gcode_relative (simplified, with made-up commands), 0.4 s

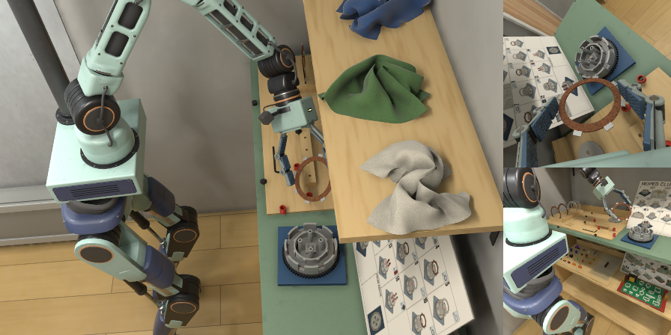R 517 -153 1005, 18 -68 -71, -80 31 -51, 109. Base. Camera 412 -1011 2109, -2 63 -77, 99 -8 -9

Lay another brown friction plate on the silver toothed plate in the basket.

G91 G1 X-15.2 Y-95.0 Z-32.8 A-14.0 B24.2 C1.3 S103.1
